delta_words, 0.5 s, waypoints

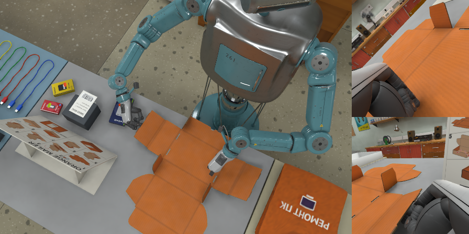R -158 1293 501, 69 67 -27, -36 0 -93, 0, tips 21 44 80, 18 44 123, 6 43 74. L 146 1315 311, -4 100 1, 65 2 76, 0, tips 21 -44 80, 18 -44 123, 6 -44 75. Base. Camera 2170, -1 92 38, 100 1 0

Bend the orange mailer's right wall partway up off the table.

R right 24 up 31 near 16 tipaway 1 tipleft 4t500500500i501494497m500500500 L right 2 down 15 away 3 tipaway 1 tipright 1t501499500i497479505m500501499
